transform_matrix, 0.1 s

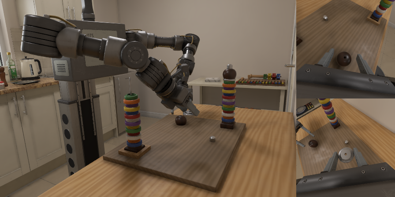R 645 -69 166, 23 68 -69, 95 -31 1, 48. L 483 151 82, 33 -64 -69, -89 -46 0, 70. Camera 989 -715 379, -61 76 -22, 78 62 -5
right matrix: 0.213 0.949 0.231 0.645 0.659 -0.314 0.683 -0.069 0.721 0.006 -0.693 0.166; gripper: 0.048
left matrix: 0.319 -0.887 0.334 0.483 -0.617 -0.462 -0.637 0.151 0.719 -0.003 -0.695 0.082; gripper: 0.070

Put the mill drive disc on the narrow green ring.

right matrix: 0.225 0.947 0.230 0.612 0.658 -0.322 0.680 -0.094 0.718 -0.002 -0.696 0.211; gripper: 0.038
